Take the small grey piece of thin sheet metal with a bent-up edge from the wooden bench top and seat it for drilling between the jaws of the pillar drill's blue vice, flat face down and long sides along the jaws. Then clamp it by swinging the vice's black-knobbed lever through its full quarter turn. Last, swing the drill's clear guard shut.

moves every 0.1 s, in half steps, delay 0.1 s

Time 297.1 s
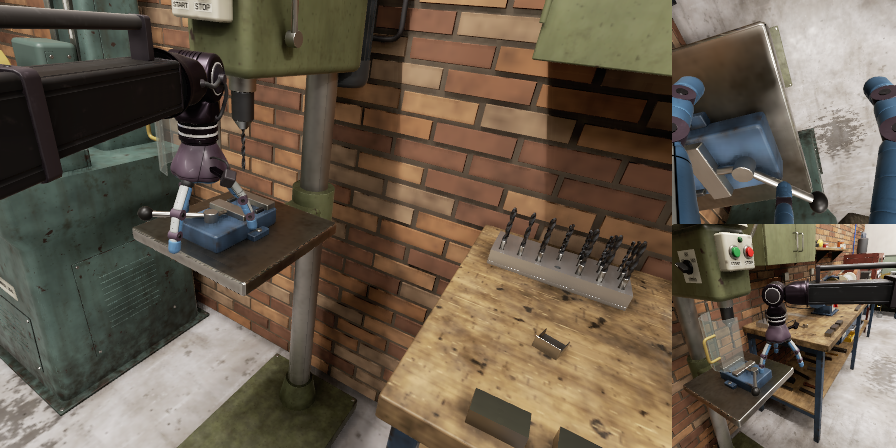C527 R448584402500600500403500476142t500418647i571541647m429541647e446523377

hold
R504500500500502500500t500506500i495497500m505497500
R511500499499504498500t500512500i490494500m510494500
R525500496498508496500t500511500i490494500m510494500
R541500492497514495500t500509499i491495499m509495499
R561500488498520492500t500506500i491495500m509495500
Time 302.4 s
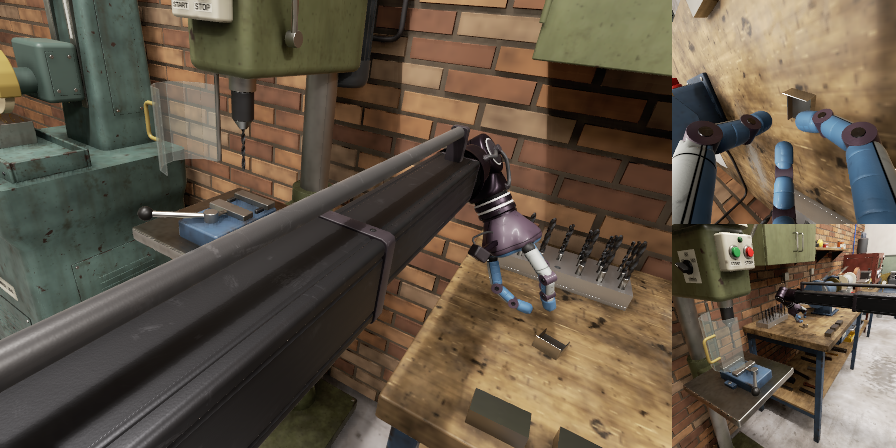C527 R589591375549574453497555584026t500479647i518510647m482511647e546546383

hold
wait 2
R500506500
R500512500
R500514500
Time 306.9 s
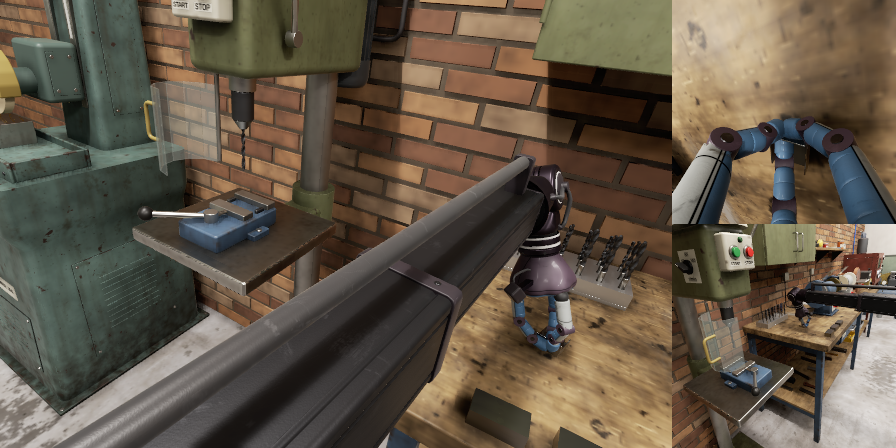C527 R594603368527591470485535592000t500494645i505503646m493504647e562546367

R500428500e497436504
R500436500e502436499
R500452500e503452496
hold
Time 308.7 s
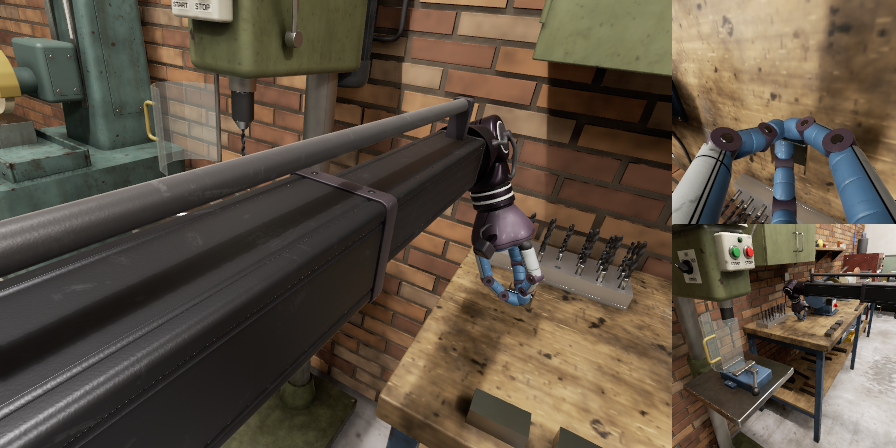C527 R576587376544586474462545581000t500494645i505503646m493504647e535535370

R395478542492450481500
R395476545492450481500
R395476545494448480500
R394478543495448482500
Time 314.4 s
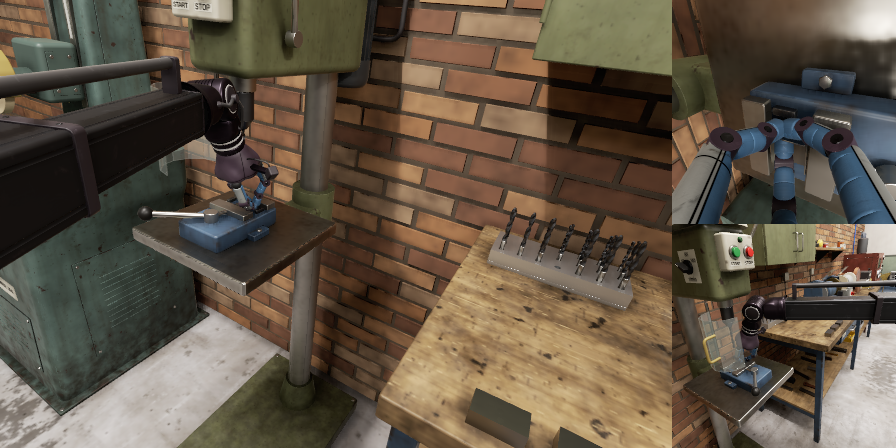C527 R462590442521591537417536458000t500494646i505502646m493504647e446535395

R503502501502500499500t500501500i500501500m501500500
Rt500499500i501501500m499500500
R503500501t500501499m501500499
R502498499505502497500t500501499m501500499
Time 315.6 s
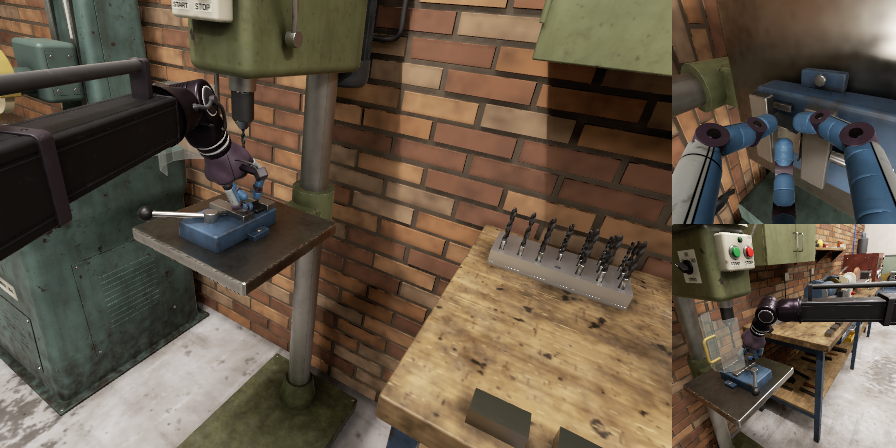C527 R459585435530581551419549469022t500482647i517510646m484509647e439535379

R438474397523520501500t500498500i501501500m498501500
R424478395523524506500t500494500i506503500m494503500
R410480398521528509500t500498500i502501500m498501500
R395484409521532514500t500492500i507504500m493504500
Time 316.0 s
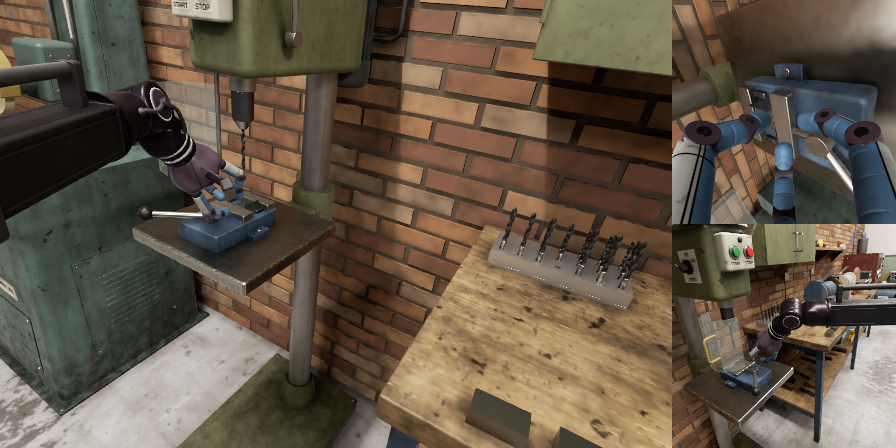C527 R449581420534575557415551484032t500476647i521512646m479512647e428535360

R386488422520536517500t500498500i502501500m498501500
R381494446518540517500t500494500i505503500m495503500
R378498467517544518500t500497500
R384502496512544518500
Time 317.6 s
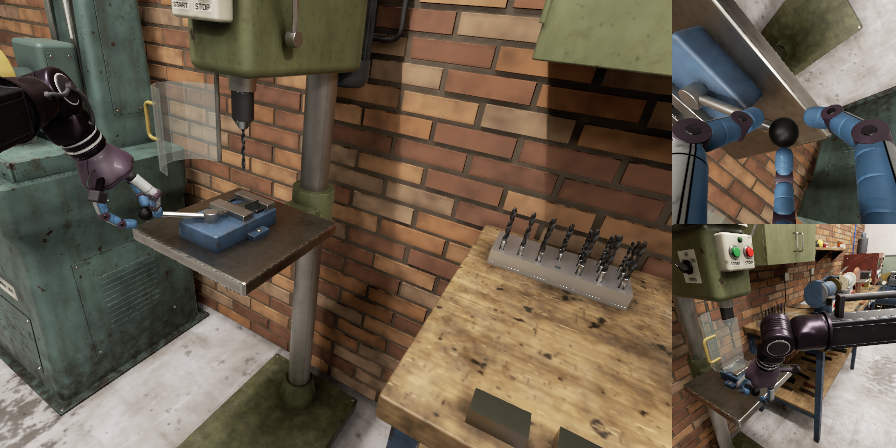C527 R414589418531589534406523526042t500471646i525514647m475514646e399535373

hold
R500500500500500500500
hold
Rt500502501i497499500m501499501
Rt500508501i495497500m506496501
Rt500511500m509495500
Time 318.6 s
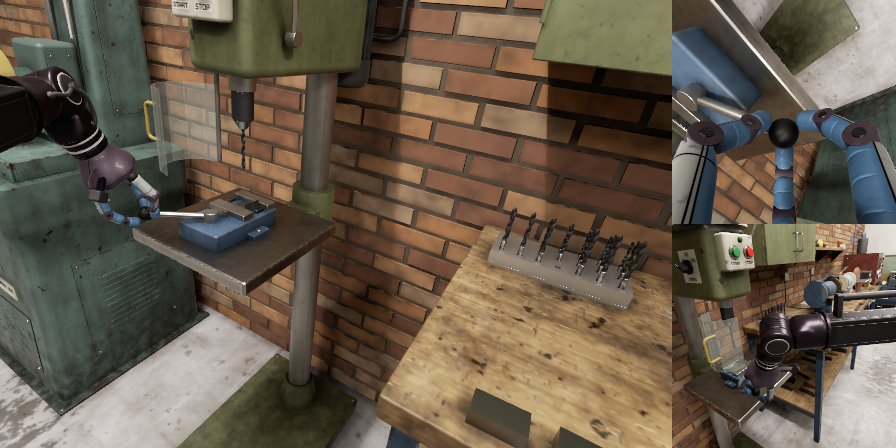C527 R414589418531589533406523526025t500480647i517509645m482511647e399535373

Rt500517493i484491491m519489489
Rt500516493m519489489
R503500494500496500500t500517492i484491491m521488488
R506500486500492500500
R514500467500484500500m520488488
R524500447500478500500t500515493i486490492
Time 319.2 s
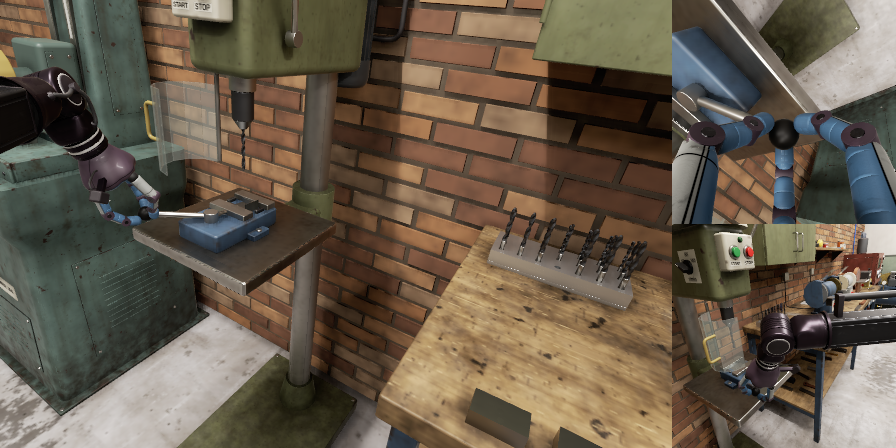C527 R415590417530589534406523524023t500482646i515510645m481511647e400535371

R536500431500470500500
R547500423500466500500
R557500424500464500500
R565500427499464498500t500513494i484493492m518485489
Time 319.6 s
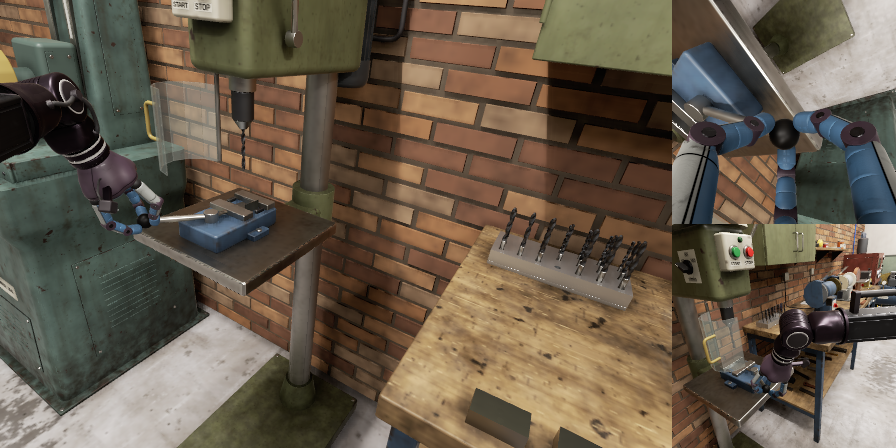C527 R420589408524589539403522508023t500482646i517508645m483514646e408535359

R574500436499464498500
R582500441499464498500i483495492m516482489
R587500451500464500500
R595500461500464500500i483497492m514479489
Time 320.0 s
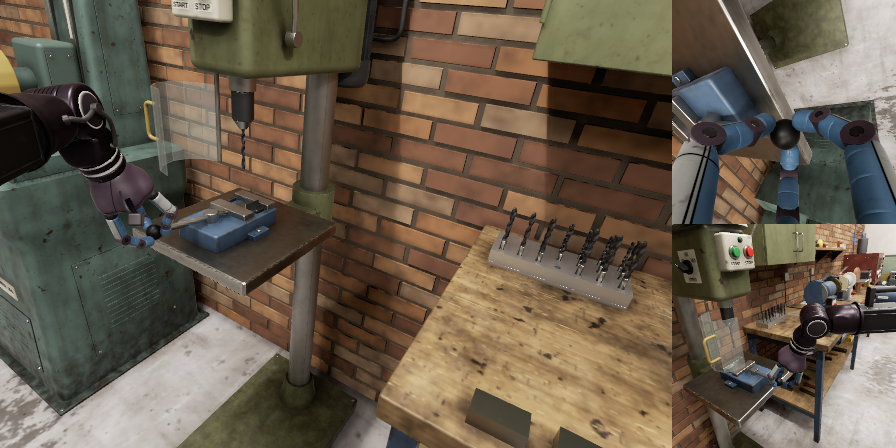C527 R429589399516589542403522490023t500483646i517507645m484516646e420535348

R599500473499466498500
R597500482499468498500i482499492m513476490
R589502493501470497500
R582502502501472497500t500512494i482501493m511473490
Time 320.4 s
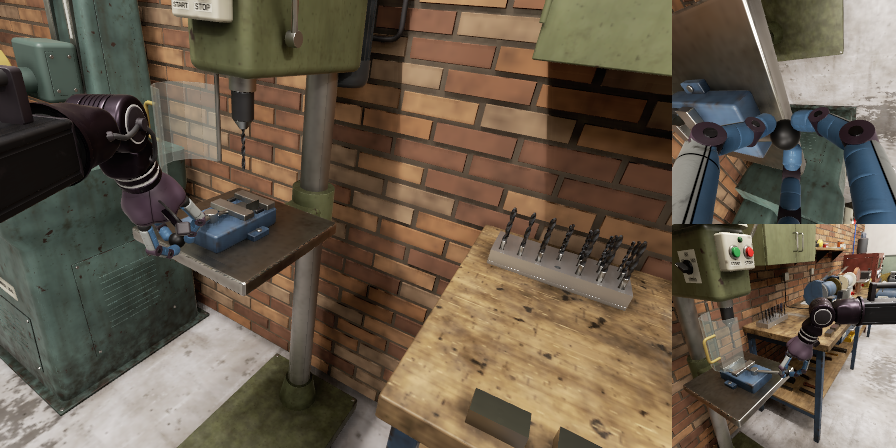C527 R442589395508589544406522473022t500483646i517506645m486518645e435535343

R573502509502476499500i482502493
R563500512500480500500i482503493m510472489
R550500514500486500500i483504493
R536500513499490498500t501514493
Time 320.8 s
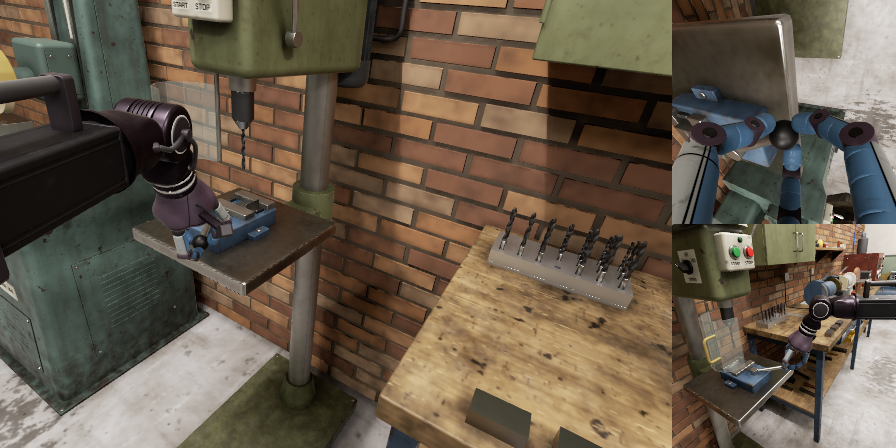C527 R451589395503589545410522462023t500482646i514510645m486517645e446535343

R524500510i485499493m510472489
Rt501517492i488493494m510472489
Rt501517491i490490494
R514500509i491490495m510471489
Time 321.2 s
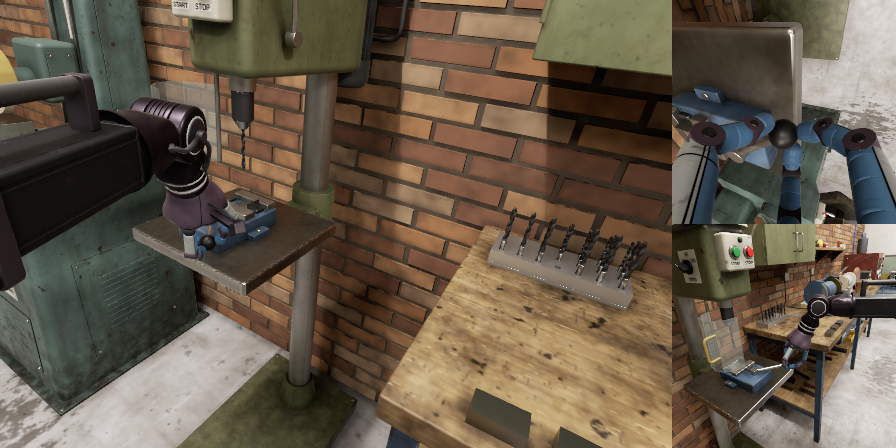C527 R452589396501589545412522458023t500482646i511515644m487517645e448535343

Ri491489495
hold
R511502508t500512494i493492496m510479492
R506502506502506499500t500504498i498497499m504494498
R500502504502508499500t500499500i501500500m499500500
R497502504t500499500i501500500
R497500504t500498500i501500500m498499500
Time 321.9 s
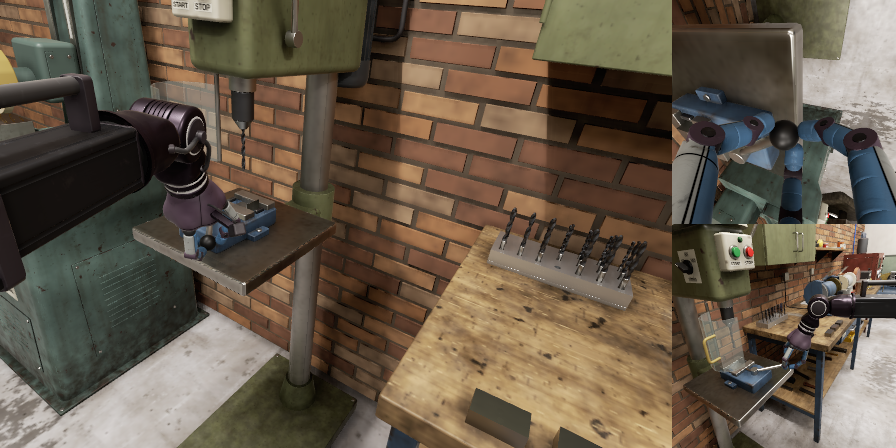C527 R452590396503589545411522461027t500481646i512517645m485520645e447535343

R498496501504502498500t500497500i501500500m498499500
R498490501508502498500t500496500i502501500m497500500
R495482498515502499500i502501499
R490474498524502499500t500499500
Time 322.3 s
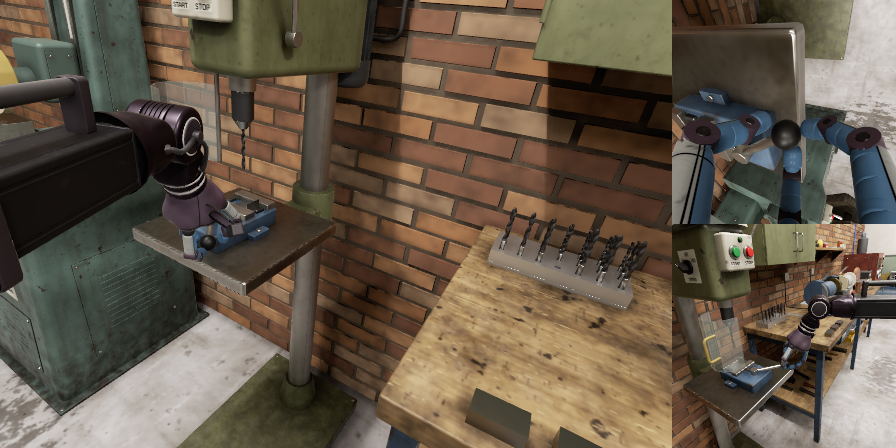C527 R452589396504588548410524463033t500477646i515518645m483520645e446535342

R476462501533502494500m501499500
R462454509538504491500t500498500i507495501m496492501
R438448519540506486500i506494502
R419446527540510481500t500500501i504495502m498494501
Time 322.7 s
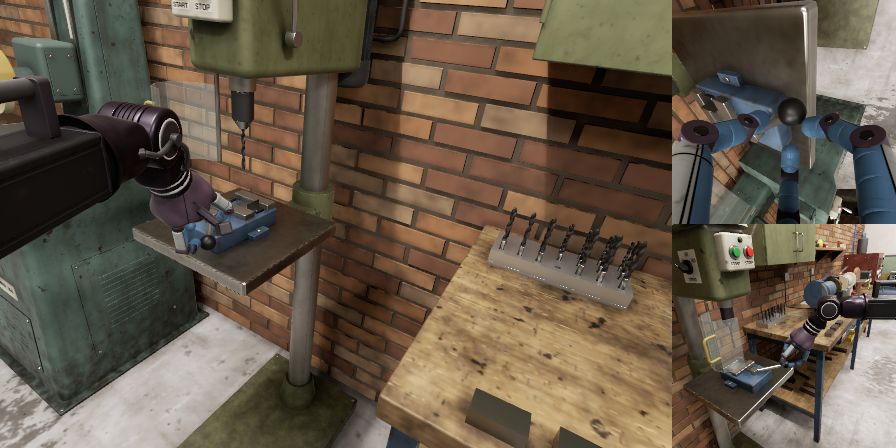C527 R447583397508578562411533469034t500476646i520514645m479514646e440535334

R397444537537512476500t500502500i500497500m502497499
R385442543532514471500t500507498i493495497m508495497
R373440547531516468500t500501500i500499500m501499500
R371438551527516465500t500504499i495497499m505497499
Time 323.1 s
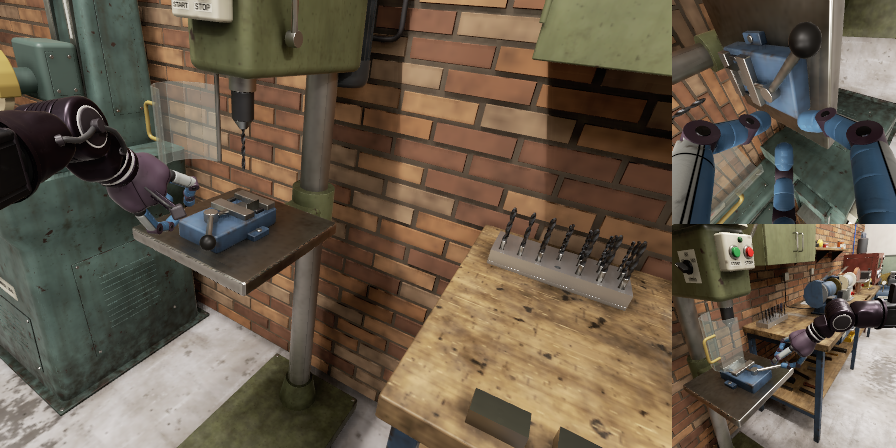C527 R432574403522564573415549482024t500480645i518510645m483510645e420535333

R372438552526518464500t500498501i502501502m498501502
R376438557525518462500t500501500i499500500m501499500
R387438564521520462500t500504499i495498498m505497498
R402440575519518463500t500499501i500500501m499501501
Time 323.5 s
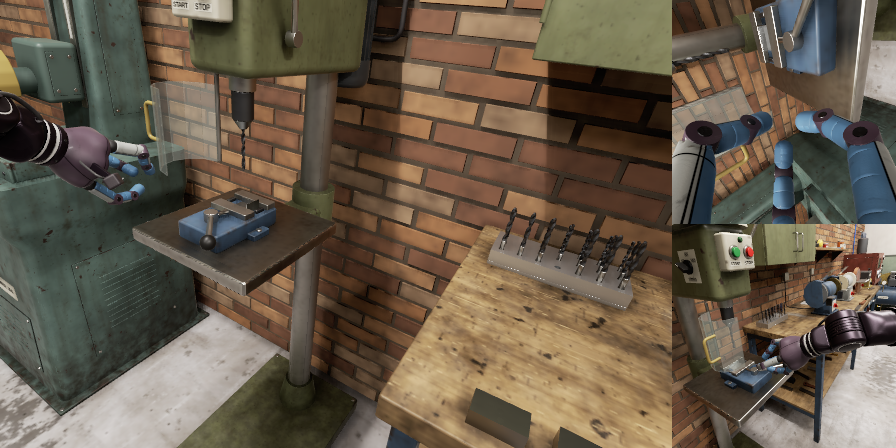C527 R414565411539550578425566496022t500481646i517510645m484509645e395535339

R422444587515518465500t500498501
R441448597512516467500
R459456599509514470500
R472462596507512474500
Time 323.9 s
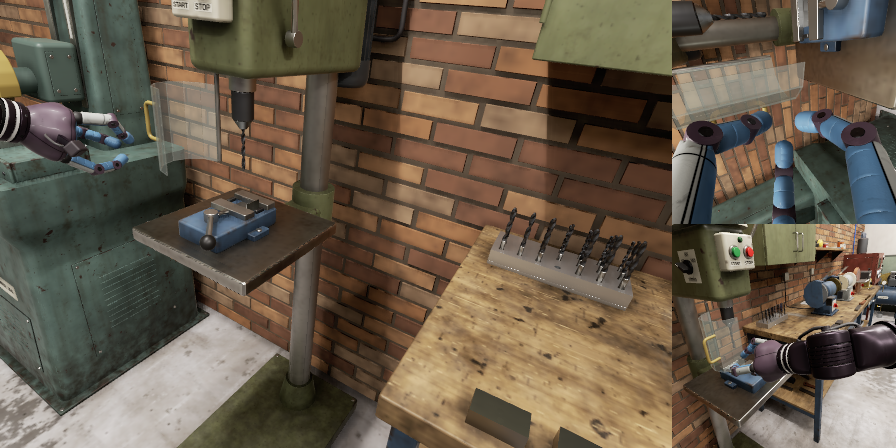C527 R405558423552538577436576506025t500479647i518510647m483510647e382535349

R490470584504508482500
R502478572502506487500
R515486558
R523492547
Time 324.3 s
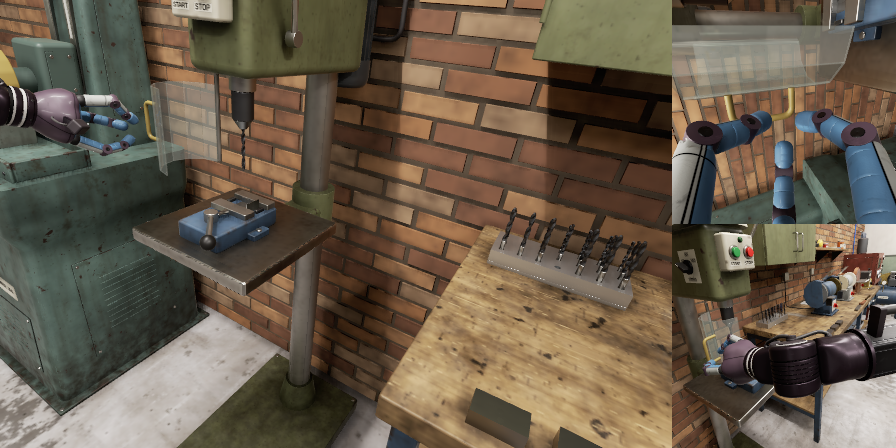C527 R403553436559530575444582511026t500479647i518510647m482510647e374535366

R525496539
R524498533
R520500525
R514500518502500499500
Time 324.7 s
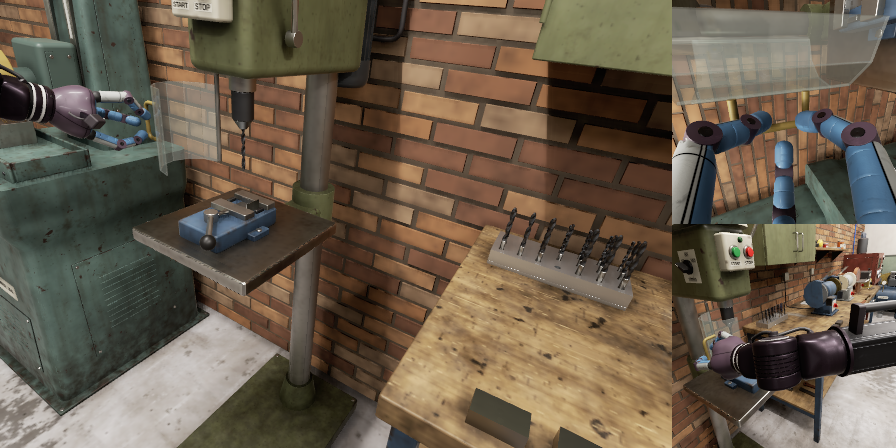C527 R407553441560530575445582511026t500479647i518510647m482510647e376534371

hold
hold
hold
hold
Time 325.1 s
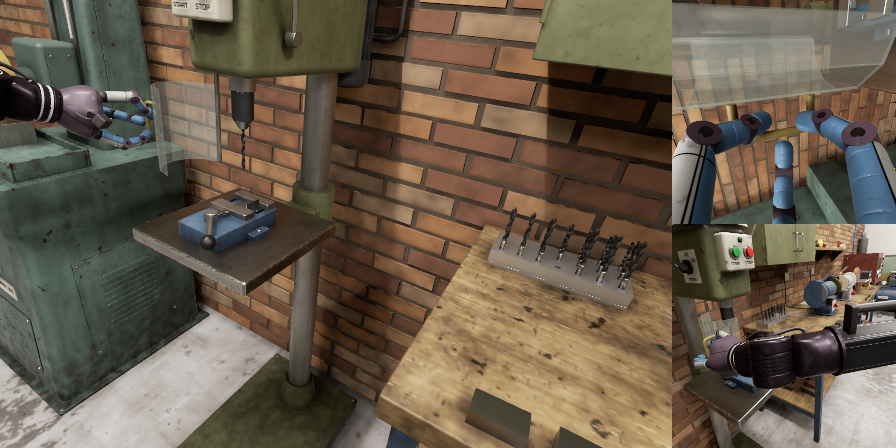C527 R408553443560529575445583512026t500479647i518510647m482510647e378535373

Rt500503500i497499500m503498500
Rt500505500i495498500m505497500
Rt500505500
Rt500505500i495497500m505497500
Rt500505500i495497500m505497500
Rt500505500i495497500m503498500
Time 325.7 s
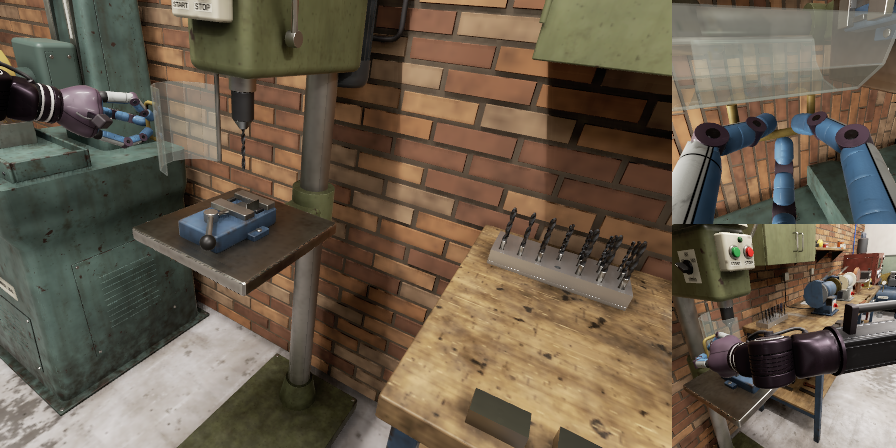C527 R408553443560529575445583512014t500485647i512508647m487507647e378535373

R501500502t500505500i495497500m500500499
Rt500506500i495497500m500500499
R501500502t500506500i495497500
Rt500507499
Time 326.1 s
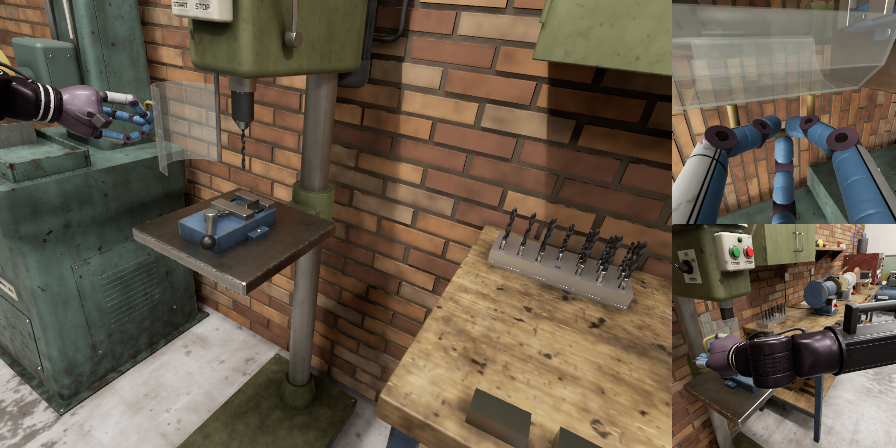C527 R408553443560529575445583512007t500490648i507504647m487508647e378535373

Rt500505497i495497496m507496496
Rt500510494i488492491m515491492
Rt500513491i484490487m519489488
Rt500508495i490493493m513492493
R501500497t500504497i494496496m507495496
R504500491500498500500t500504498
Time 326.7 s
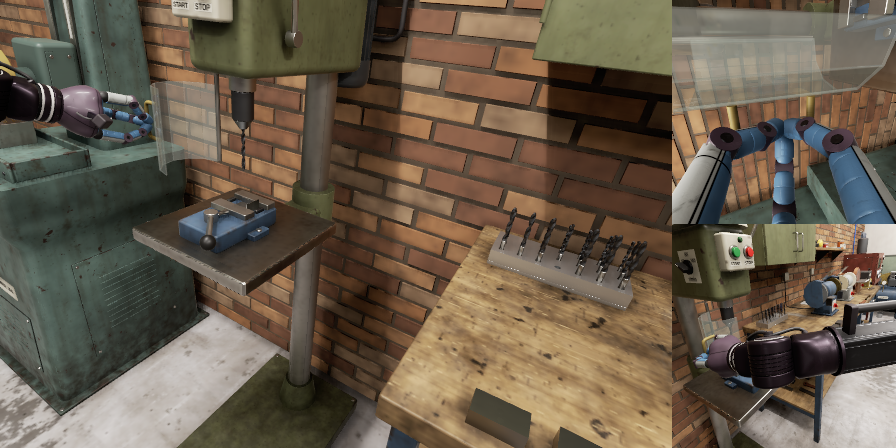C527 R408553443560529575445583512002t500493646i505503646m489507646e378535373

R511500478500496500500
R523498458500490500500
R537498437500486500500
R555498424500482500500
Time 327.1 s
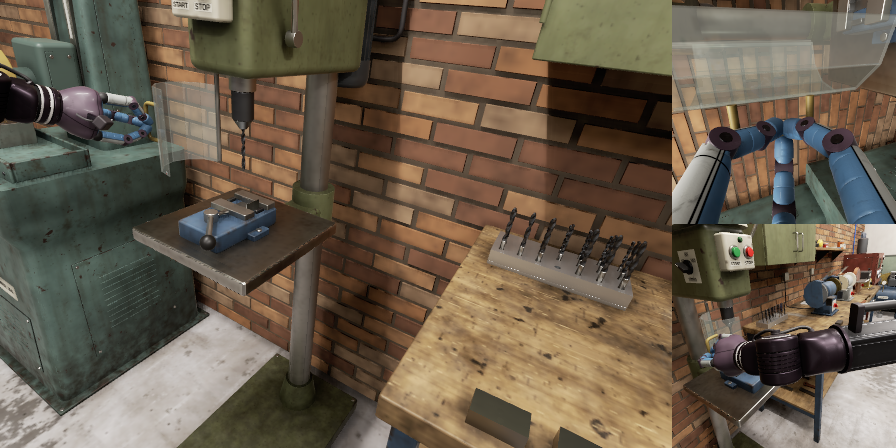C527 R410553438557529577445583510003t500492646i505503646m488507646e381535367

R569500416500478500500
R584500419500478500500
R595500427500476500500m507495497
R603500438500476500500
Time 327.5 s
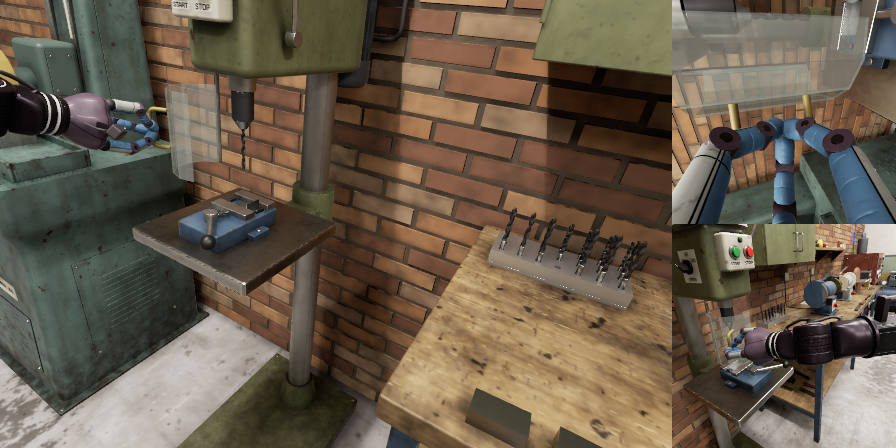C527 R419553426548529583444583503002t500492646i505503646m489508646e395535351

R610500451500476500500
R615500466500476500500
R616500479500478500500
R610500494500480500500
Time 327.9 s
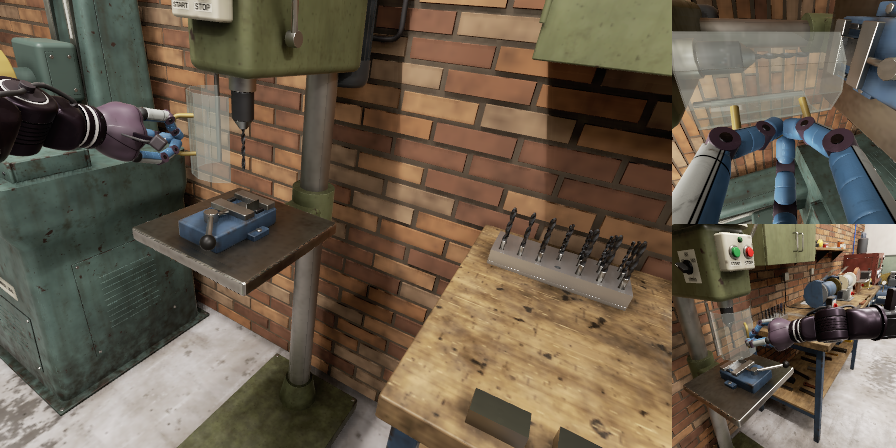C527 R435553419537529588444583496002t500491647i505503646m491507645e414535340

R599500504500482500500
R583500511500484500500
R567500514500488500500
R546500514
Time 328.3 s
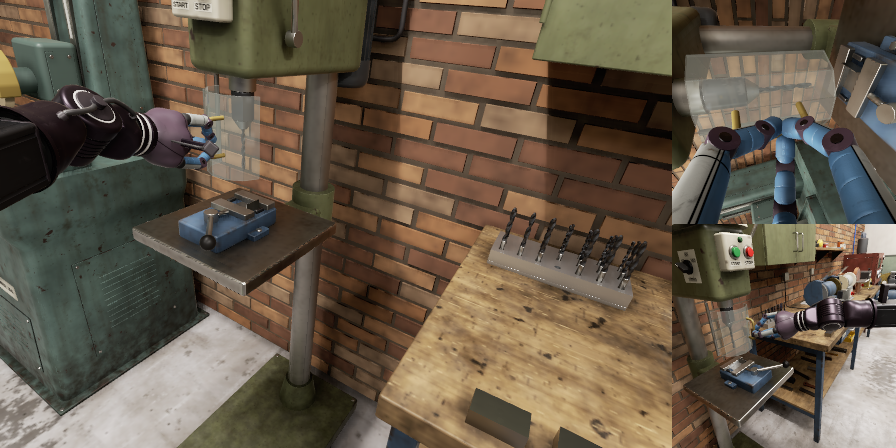C527 R448553419529529591444582491002t500491647i506502646m491507645e429535338

R530500514500494500500
R517500511
hold
R506500508
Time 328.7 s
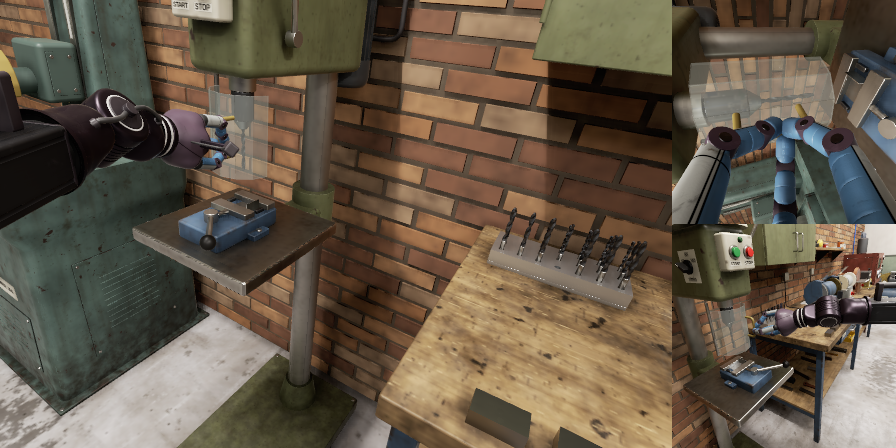C527 R451553420527529592444582490002t500491647i506502646m491507645e433535339

hold
R505500509
hold
R502500508
R498500505t500501498i499500498m501497499
R497500504t500500499i501501499m500498500
R496500502t500492500i509506501m494501502
Rt500485500i514509501m488505502
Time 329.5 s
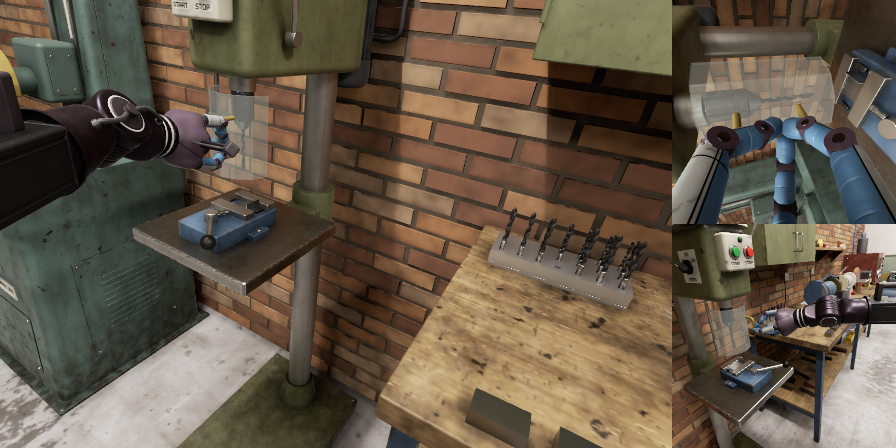C527 R451553420527529592444583490003t500490646i507503646m491507645e433535338

Rt500481500i515509501m483508502
R499500503t500488500
Rt500496500m495503500
Rt500499500i503502500m499501500
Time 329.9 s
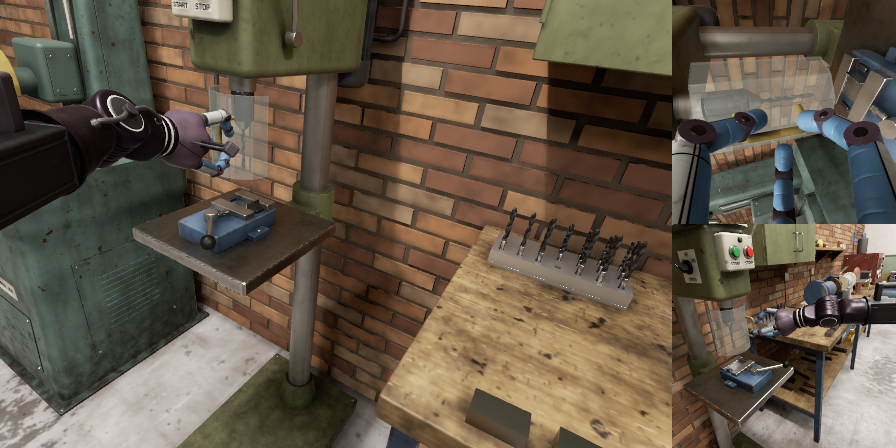C527 R451553420527529592444583490038t500472646i521512647m476514647e433535339

R499500498t500499500i503502500m499501500
R496500493t500498500i503502500
R493500483t500496500i505503500m496502500
R490500469t500498500i503501500m498501500
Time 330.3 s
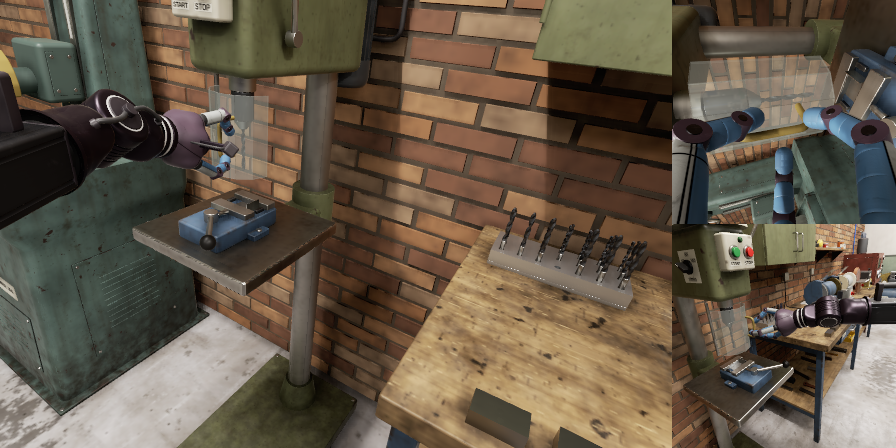C527 R451553419527529592444583490043t500471646i525515647m474515647e433535338

R484498448t500494500i505503500m495503500
R478498424t500498500i502501500m498501500
R471498402t500493500i505503500m494503500
R465500387
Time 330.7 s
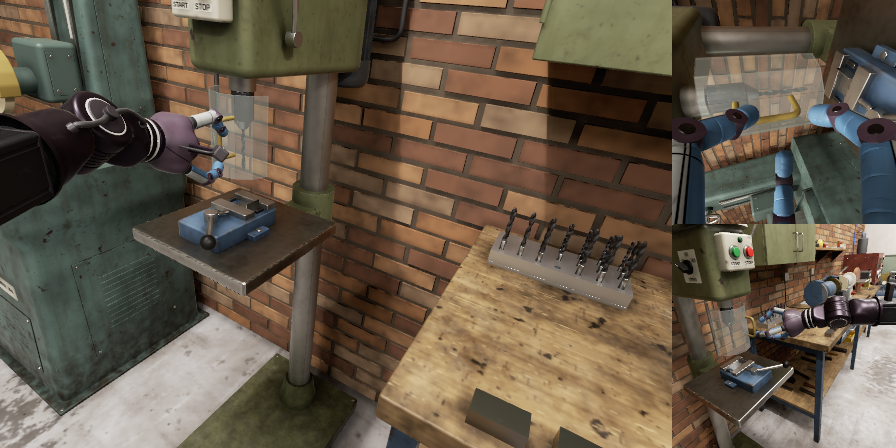C527 R448553410527529592444583490052t500466647i529517647m470517647e430535329

R466500385t500496500
R468500393i502501500
R476500416
R482500440
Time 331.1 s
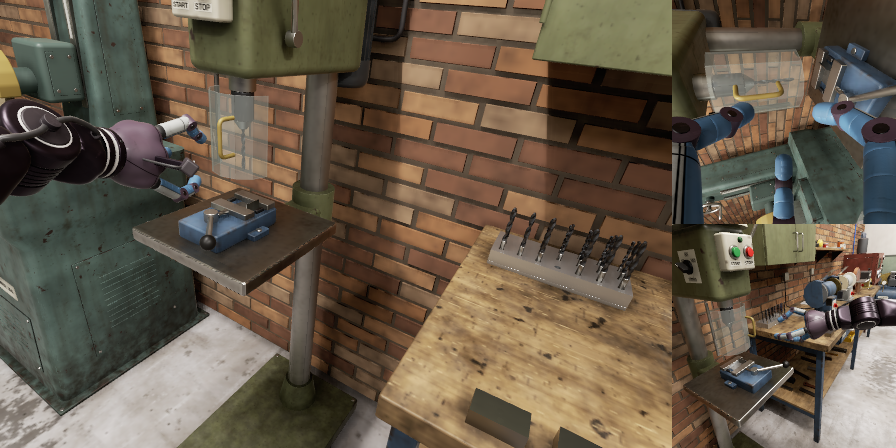C527 R443553395527529592444583490060t500462647i532519647m467519647e427535316

R488500465
R495500482
hold
hold
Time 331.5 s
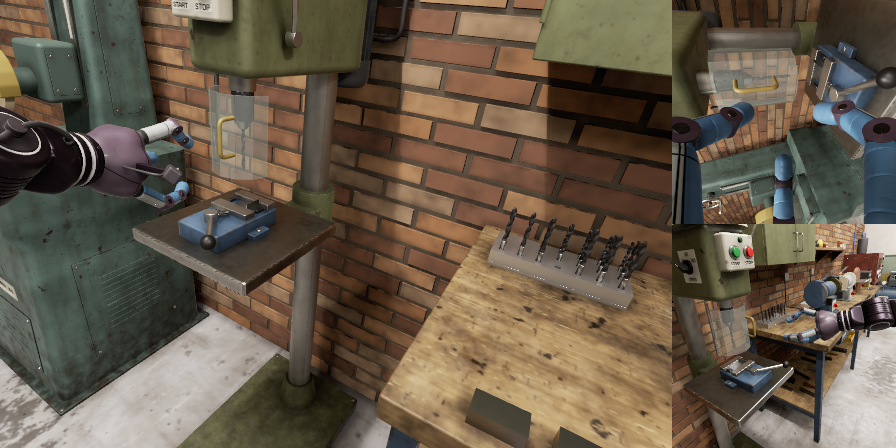C527 R442553389527529592444583490060t500462647i533519647m467519647e425535308

hold
hold
hold
hold
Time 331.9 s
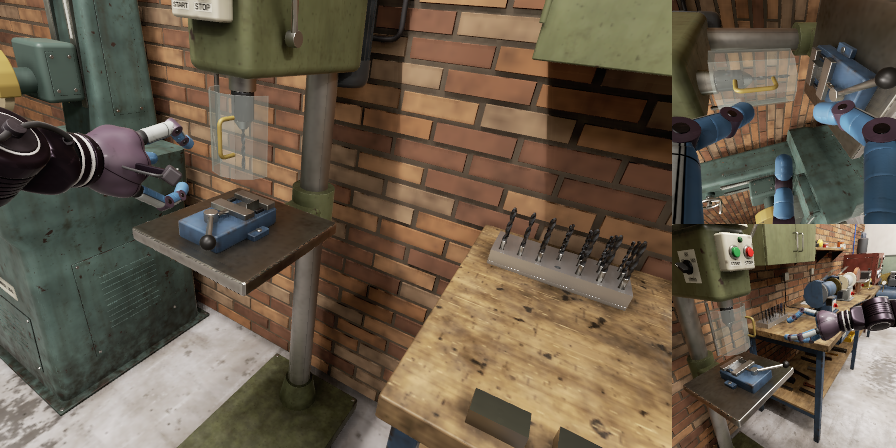C527 R442553389527529592444583490060t500462647i533519647m467519647e425535308

hold
hold
hold
hold
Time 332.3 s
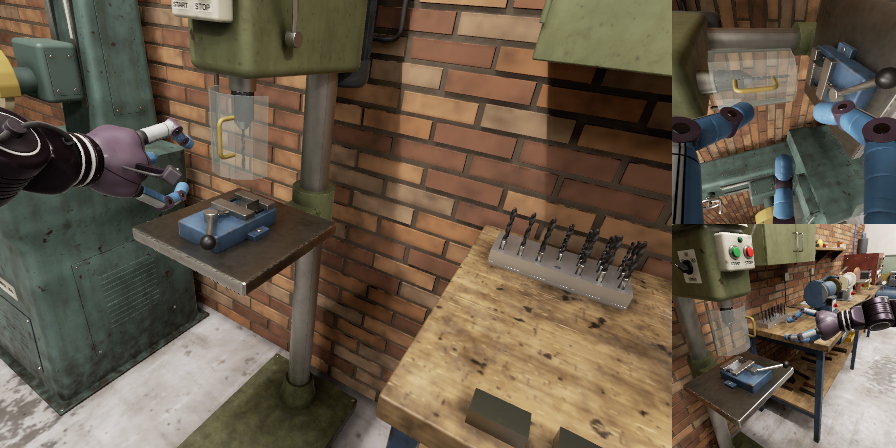C527 R442553389527529592444583490060t500462647i533519647m467519647e425535308

done
